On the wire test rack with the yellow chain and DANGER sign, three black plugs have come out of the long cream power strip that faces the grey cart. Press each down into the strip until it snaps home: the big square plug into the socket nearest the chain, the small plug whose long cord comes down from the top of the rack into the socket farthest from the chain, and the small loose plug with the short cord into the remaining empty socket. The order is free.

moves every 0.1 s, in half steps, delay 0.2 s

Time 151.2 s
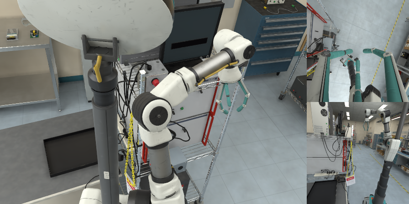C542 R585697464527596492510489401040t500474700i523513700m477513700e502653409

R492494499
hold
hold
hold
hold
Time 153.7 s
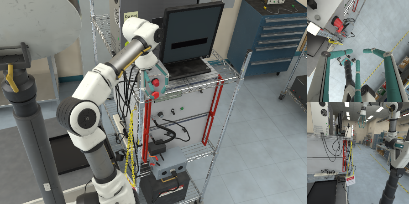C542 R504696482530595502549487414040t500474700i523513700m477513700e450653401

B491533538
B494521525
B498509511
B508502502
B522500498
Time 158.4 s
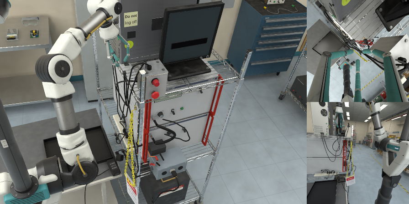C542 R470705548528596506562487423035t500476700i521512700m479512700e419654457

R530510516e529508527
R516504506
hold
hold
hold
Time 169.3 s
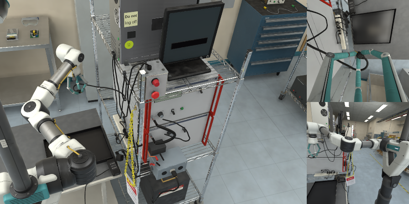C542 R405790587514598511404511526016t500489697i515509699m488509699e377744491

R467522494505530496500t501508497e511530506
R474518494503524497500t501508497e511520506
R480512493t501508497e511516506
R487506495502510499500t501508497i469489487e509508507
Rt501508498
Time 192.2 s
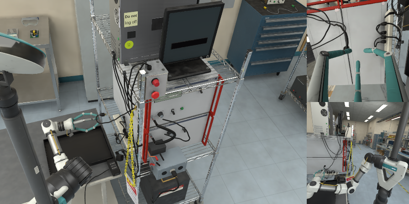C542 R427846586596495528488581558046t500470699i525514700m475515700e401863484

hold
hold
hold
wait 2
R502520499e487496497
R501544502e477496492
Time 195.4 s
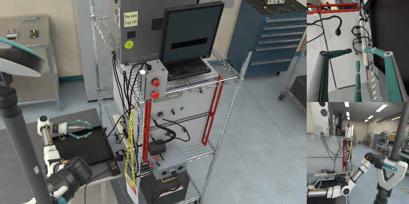C542 R414873589597515518477580555046t500470699i525514700m475515700e383849492

hold
hold
hold
hold
hold
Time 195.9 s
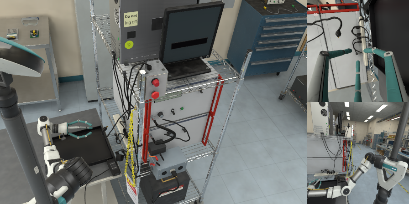C542 R414873589597515518477580555046t500470699i525514700m475515700e383849492

hold
hold
hold
hold
hold
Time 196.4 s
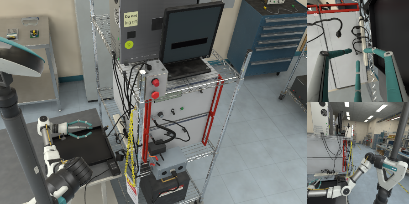C542 R414873589597515518477580555046t500470699i525514700m475515700e383849492

hold
hold
hold
hold
hold
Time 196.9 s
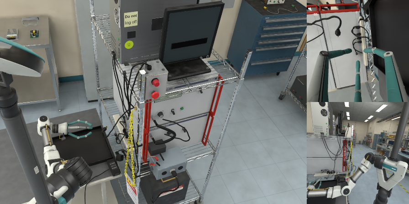C542 R414873589597515518477580555046t500470699i525514700m475515700e383849492

hold
hold
hold
hold
hold
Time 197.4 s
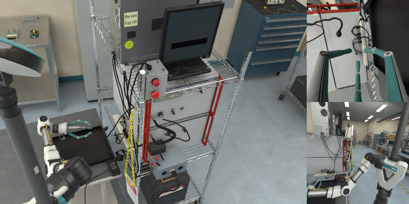C542 R414873589597515518477580555046t500470699i525514700m475515700e383849492

hold
hold
hold
hold
hold
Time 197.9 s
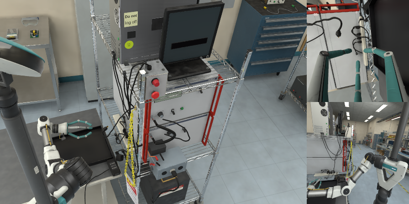C542 R414873589597515518477580555046t500470699i525514700m475515700e383849492

R509488479507492496500t500501500
R517478456514482490500t500502500i499499499m501499499
R528470433519474487500t500504499i493496498m507496498
R532460419525468483500t500502500i498499500m502499500
R535458414526466481500t500504499i495498499m504497499
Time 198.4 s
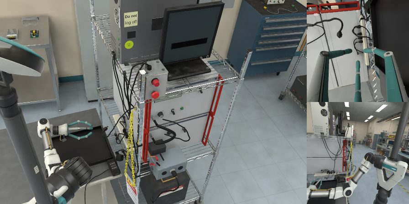C542 R415871586596512524476578557043t500472699i524514699m476514699e384853487

R537458412526466481500t500509498i490494497m510494497
R538460417526468481500t500500501i501501501m499500501
R541464429524470481500i505503502
R547468452519478485500
R556470477512486491500t500499500
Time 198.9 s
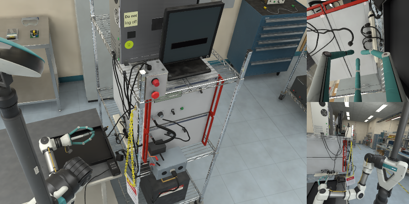C542 R422863572589496545471571564030t500477699i518510699m482510699e398871459

R559474495
R553480507
R536488505
hold
R508496500
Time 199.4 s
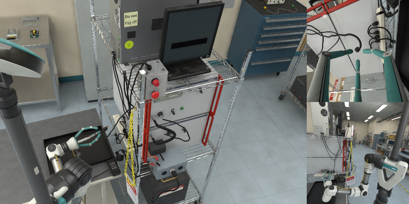C542 R432858570585488552469569566038t500475700i522513700m478512700e411876449

hold
R501496498
hold
R504496499
R516494506e514500513
R531492517
R541490522
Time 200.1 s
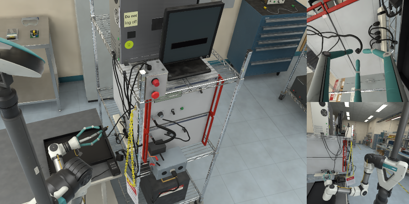C542 R434858570585488552470569566038t500475700i522513700m478512700e412877449

R544490524
R531494517
hold
hold
Rt500503500i497498500m503498500
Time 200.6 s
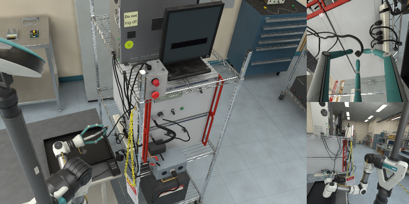C542 R440857574585488551470569566038t500475700i522513700m478512700e416877452

Rt500508500i493496500m508496500
Rt500512500i489494500m511494500
Rt500503499i496497499m504498499
Rt500512495i484490493m517490493
Rt500524489i469482484m532481483
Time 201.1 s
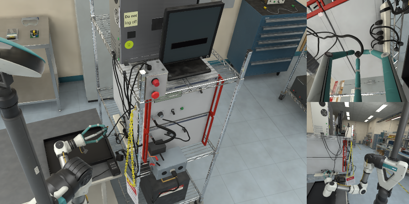C542 R441857575585488552470569566023t500482700i516509700m485509700e416877453

Rt500532486i460478478m540477477
Ri463479480m539476478
Rt500522492i473483487m528479485
Rt500519493i477485489m524480487
hold
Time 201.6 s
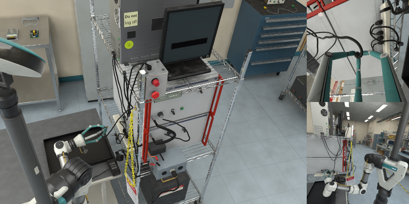C542 R441857575585488552470569566016t500485697i511508698m489509698e416877453

hold
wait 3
R499498498m524480487
hold
hold
hold
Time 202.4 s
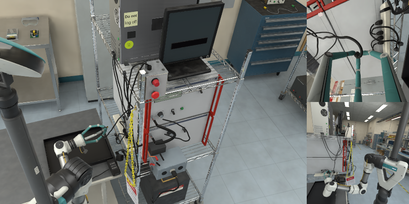C542 R441857575585488552470569566017t500484697i511507698m488508698e416877453

Ri478485489m524479487
R502498499495498503500
R502500501486496508500
R503502505474492513500
R504502507465490516500t500521493
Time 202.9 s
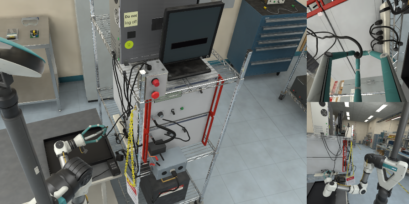C542 R441857575585489552469570565017t500484698i511507697m487507698e416877453

R504502509461488518500i480485491
R507504511458486520500
R505504511458486521500
R506504513458486521500e486494524
R506504513458486521500
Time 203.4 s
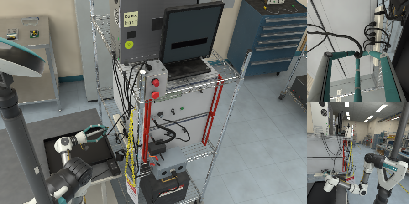C542 R442860577581512557457578545017t500483698i510507697m487507698e413876451

R508502514458486521500
R508504514458486521500i481484490m525479486
R508504514458486521500
R508506514458486520500
R508504516456486520500
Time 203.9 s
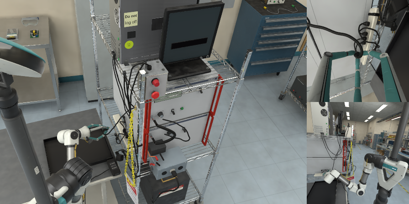C542 R442863580572540556443580518017t500483698i510506697m486506698e410875457

R508506516456486522500t499523492i482484491
R508506516456486522500e490470586
R509506518458486521500e483466585
R511506518458486521500e469456587
R510506520458488521500e453446587
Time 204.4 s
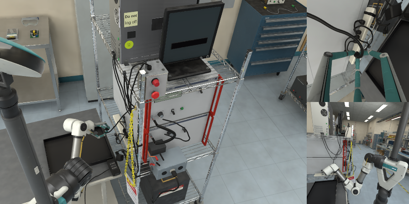C542 R443867583560564547431572489017t500483698i511506698m486506698e406871470

R509508518456488522500e444438587
R509508518456488522500e447430590
R511510520456486522500e454424591
R509508518458486521500t499523491i483484491e460420589
R509508518462488520500e466420583
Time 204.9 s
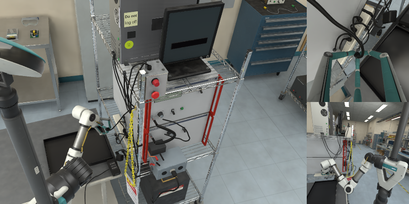C542 R444871586546583530424555465017t500483698i511506698m486506698e398861486

R508508514465490517500e471420576
R507508513469490516500e475424569
R507506511474492513500t499523492i484483492e480430559
R504504509480492510500e488440549
R503502505486494508500e495456536
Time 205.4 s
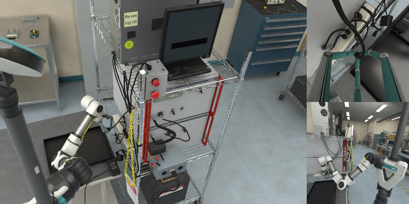C542 R445874589533594511422534448017t500483697i511507698m486506698e391846501

hold
hold
R499496498498500501500t499527490i480481489m530477483
R499496498t499530488i477478486m534475480
Rt499533486i473476484m537473477
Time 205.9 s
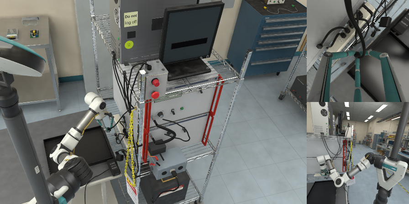C542 R445875589529596504422526443017t500484697i511506698m486506698e388839507

Rt499532487
R502506499t499530488i474477484e499494504
R503520503t499530488e489486505
R502534508e487484506
R503544510t499527490i479479488m534475480
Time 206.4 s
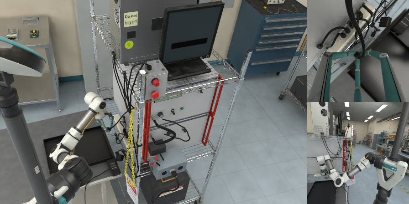C542 R445875590530595504422526443016t500484697i510506698m487506698e388838507

R503546510t499521493i487483492m526479485
R503542510t499521493
R502532508t499525491
Rt499525491i486485493m525479486
R502508499
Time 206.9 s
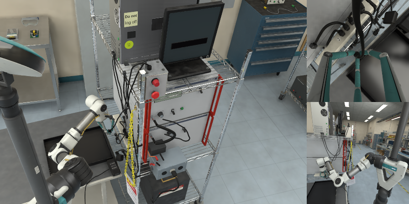C542 R445883592530595503422526443017t500483698i511505698m487506698e387837507

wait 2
Rt499525491
hold
R499496496498496499500
R498494494492488494500t499525491i487485493
R496492493484478488500t499525491
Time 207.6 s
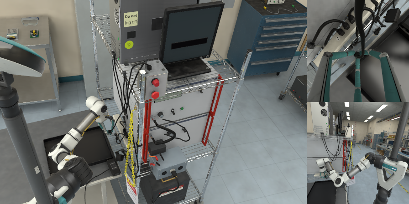C542 R445885592530595503422526443017t500483698i511505698m487506698e387838507

R496490491479470483500t499525491m525478486
R495488489476466481500t499527490i485484492m527477484
R494488487476464479500t499525491i487485493m525478485
R494486487476464479500t499528489i483483490m529475482e494496500
R493486487474464480500t499532487i479480488m533473479e487492499
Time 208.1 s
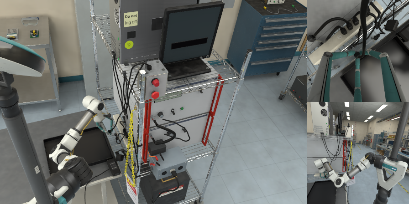C542 R445884591538592498435526429017t500483698i511506698m487506698e388839507

R494486487474464480500t499534485i475478485m537472476e489494499
R493486487474464480500t499531488i476478486
R494486487476464479500t499530488m537471476
R494488485474464480500t499530488
R494488485474464480500t499530488
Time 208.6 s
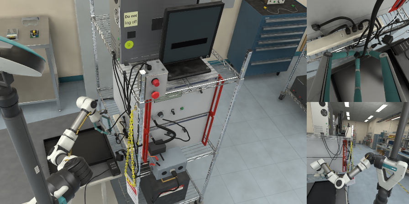C542 R445881589551586494457519412016t500484697i511505698m487506698e386839505

R494488485473464478500t499531488i477479486
R494488485473464478500t499531488
R494488485476464479500t499530488
R494488485476464479500t499530488i478479487
R494488485476464479500t499531488
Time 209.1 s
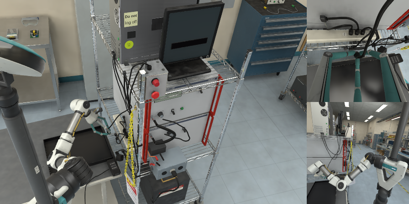C542 R445879586564576494482508402016t500483697i510505698m487506698e385843501

R495488483473464478500t499531488
R495488483474464480500t498531488
R496488485474464480500t498530488m537471476
R496490485476466481500t498531488i479479488
R496490486479470483500t498531488e514528474
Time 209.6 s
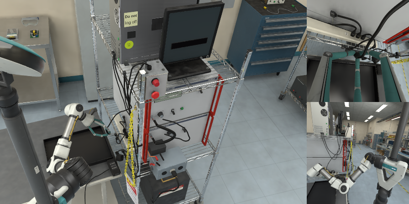C542 R444876584575566499506492401016t500483697i510505698m487506698e385848495

R496490486481474484500t498531488
R497492488484478488500t498531488
R497492490487482491500t498531488i480479488
R498494492492488492500t498531488m537471475
R500494494495492495500t498531488
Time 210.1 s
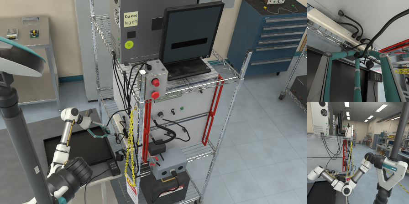C542 R444875583581558506523477405016t500483698i510505698m487506698e386854488

R501496496t498531487
Rt498531487
Rt498531487i481479488
Rt498531488
Rt498531488
Rt499516495i490489495m520484490
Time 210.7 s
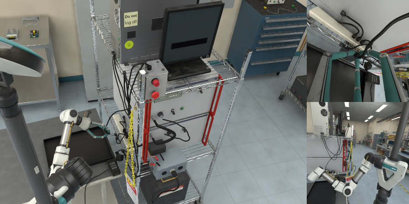C542 R444874582582557508527474407016t500483697i510505698m487506698e386856486

Rt500500499i500500501m500500501
Rt500499500i501500500m499501500
Rt500499500i502500500
Rt500498501i503501500m501501499
Rt500497500i504502500
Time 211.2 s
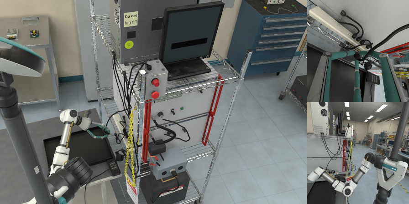C542 R444874582582557508527474407020t500482697i510506698m483506700e386856486

Rt500489501i514507501m493506500
Rt500481501i522512501m486511500
Rt500479501i523513501m485512500
Rt500484500i518510500m492505500
Rt500494500i511506500m499501500
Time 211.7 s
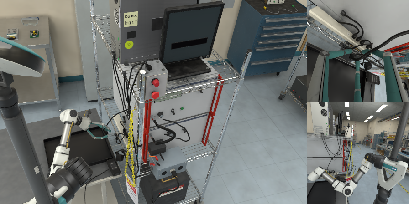C542 R444874582582557508527474407045t500468699i524514699m475513699e386856486

Rt500505500i501500500
Rt500510500i493496500
Ri491495500
hold
hold
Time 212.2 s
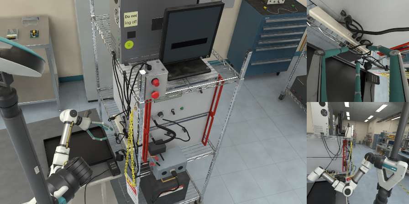C542 R444874582582557508527474407068t500460699i538522699m468519699e386855486

hold
hold
hold
hold
hold
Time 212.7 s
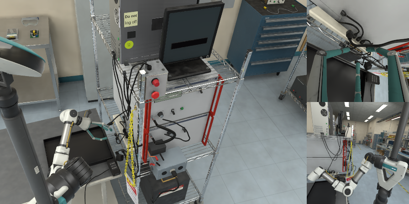C542 R444874582582557508527474407061t500463699i532519699m468519699e386855486

hold
hold
hold
hold
hold
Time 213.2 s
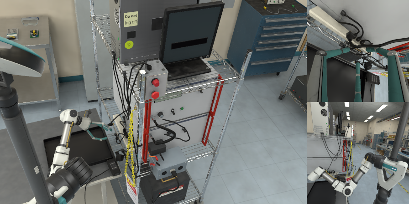C542 R444874582582557508527474407061t500463699i532519699m468519699e386855486

hold
hold
hold
hold
R467488494t500504500i496498500m504498500
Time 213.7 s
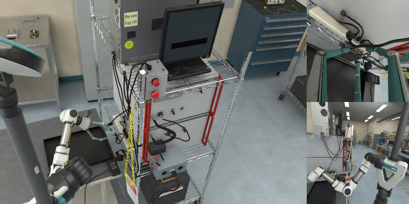C542 R444874582582557508527474407061t500463699i532518699m468519699e386855486

R438480494502502499500
R430478494515504500500t500504500m504498500
R445482496530508503500t500503500i496497500m504497500
R470488498540510504500t500514497i483490496m517490496
R488492501545512505500t500502500i498499500m502498500
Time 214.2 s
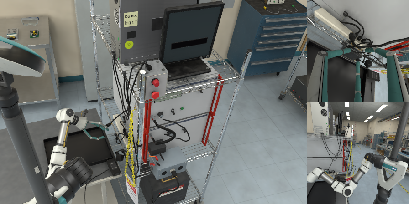C542 R437872582582556508526475407053t500467699i529517699m472517699e383854486

R494496502547512504500t500497501i504502501m495503501
R497498503549514504500
R497498503549512504500i503502501m496502501
R499500502549512504500m499500500
R499498504549512504500e518520481
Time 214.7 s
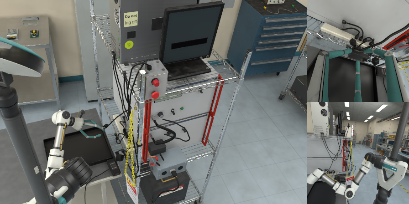C542 R433871583582555518519503402046t500470699i525515699m475515699e382856481

R499498504549514504500
R499498502548514502500
R497500503549514504500i500499500
R497500503549512504500t500504499i494496499m506497499
R497500505549512504500t500501500i499499500m501500500
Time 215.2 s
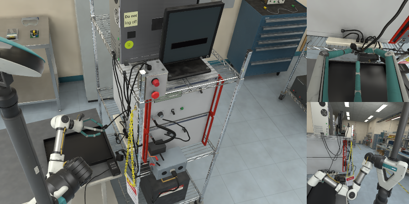C542 R433871585583549527510535407048t500470699i526516700m474515699e384860476

R497498505549512504500
R499500504548512502500m498501501
R499500504549512504500
R499500504549514504500
R497500505549514504500
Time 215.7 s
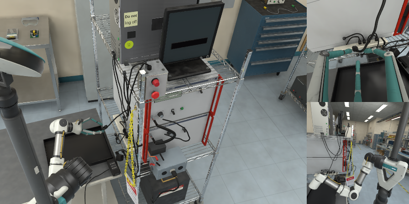C542 R433871587585540535502563422045t500471699i525514699m475514699e386862472

R497500505549514504500i499499500m501499500
R497500505548512502500i499500500
R500500506549512504500
R498500507549512504500e521506511
R498500507549512504500m501500500
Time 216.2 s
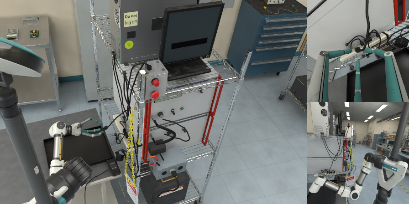C542 R432871589587530539495585447044t500471699i524514699m476514700e388864471

R497502505549514504500t500501500m500501500
R498500507549514504500
R498500507549514504500
R498500507549512504500
R500500506549512504500
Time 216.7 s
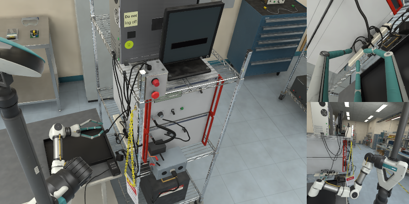C542 R432871590590519539490597477043t500472699i524514699m476514700e391865472

R498500507549512504500m500499500
R500500508549514504500t500504499i494496498m506496498
R498500509549514504500t500501500i499499500m501499500
R498498509549514504500
R498498509549512504500
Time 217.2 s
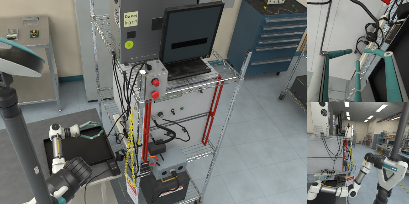C542 R432871592593509536487599510040t500473699i523513699m477513699e393863477

R500500506549512504500
R500498508548512502500
R502498508546512502500
R509498510542512501500m501500500
R523502510534508495500t500504499i494497498m506497498
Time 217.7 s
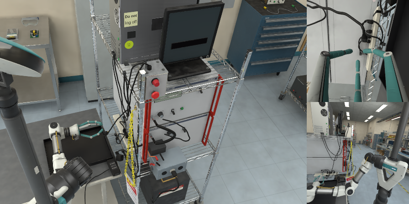C542 R431871594596500529487590542040t500473699i523513699m477513699e393859485

R540504510524504488500t500501500i499500500m501500500
R546506511516502483500
R546504509510500483500i503501501m497501501
R533500506
hold
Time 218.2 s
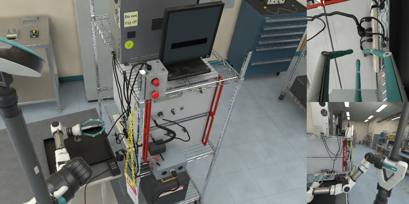C542 R436871596597489523494579561037t500475699i521513699m479513699e396855494

R508496498501500498500
hold
hold
hold
hold
